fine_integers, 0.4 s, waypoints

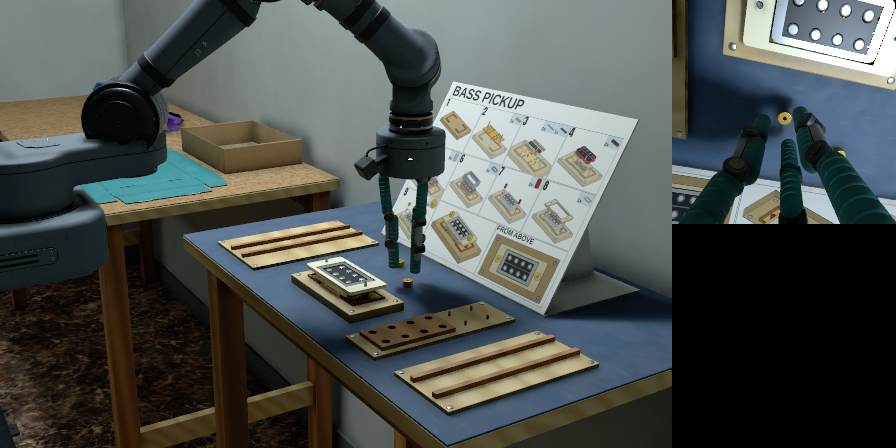R 579 -156 45, 0 0 -100, -82 57 0, 28. Base. Camera -88 -1172 493, 45 84 -31, 88 -47 -1
57949,-15642,4501,-14623,27758,20,2780,0,0,0

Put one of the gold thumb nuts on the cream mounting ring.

58031,-15555,2058,-14616,27761,20,2780,1,-7,0
